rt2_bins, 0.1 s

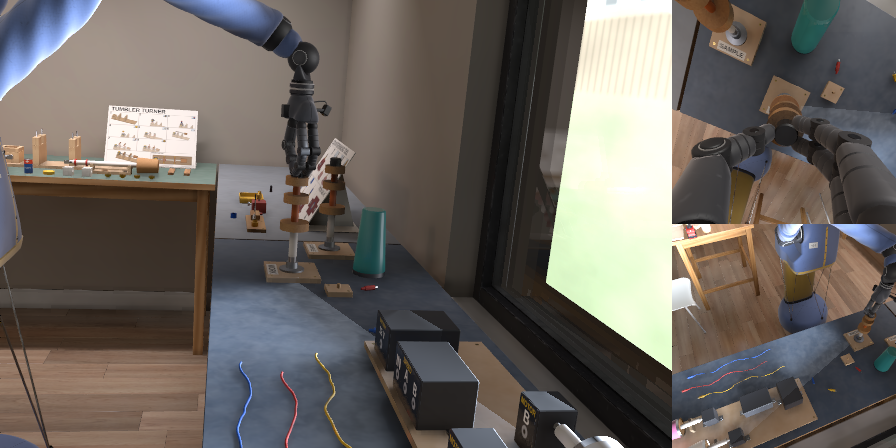R 871 -55 279, 1 0 -100, 36 -93 0, 19, tips 0 -22 176, 15 19 178, -15 21 177. Base. Camera 684 -1747 529, 17 96 -22, 99 -15 7

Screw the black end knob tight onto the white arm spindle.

0 128 128 128 128 128 86 248 128 128 128 128 128 128 128 128 128 128 128 128
